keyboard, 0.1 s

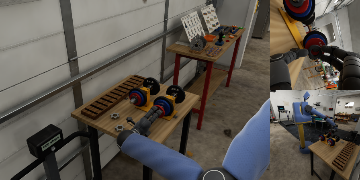R 112 728 994, 56 0 83, 35 -91 -23, 35, tips 0 -31 159, 15 26 160, -15 27 160. Base. Camera 831, 0 50 86, 100 -1 0

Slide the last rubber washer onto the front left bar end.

> d1 w1 x15
